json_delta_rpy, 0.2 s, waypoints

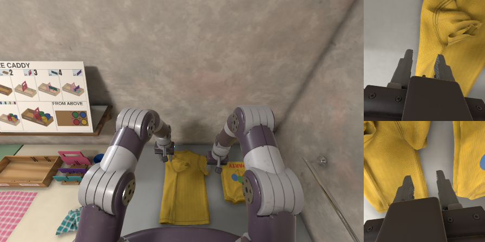R 451 -158 909, -2 9 -100, 1 -100 -9, 41. L 506 87 919, 1 0 -100, -6 -100 0, 40. Base. Camera 26 0 1666, 72 0 -70, 0 -100 0

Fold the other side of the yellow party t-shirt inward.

{"right": {"position": {"x": 39.8, "y": -5.6, "z": 0.5}, "rotation": {"roll": -3.7, "pitch": -0.7, "yaw": -0.5}}, "left": {"position": {"x": -7.1, "y": 12.9, "z": 2.9}, "rotation": {"roll": 0.0, "pitch": 0.0, "yaw": 2.3}}, "base": {"forward": 0.1, "left": 0.0, "turn_left": 0.0}}
